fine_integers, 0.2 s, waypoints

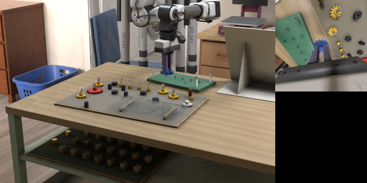R 676 261 95, 1 0 -100, 94 -34 1, 14. Base. Camera 2374 796 604, -88 -34 -32, -36 93 -1
67590,26075,9463,25650,18007,178,1434,0,0,0

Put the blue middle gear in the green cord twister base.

62304,30389,9281,25451,18410,-5,0,-22,29,0
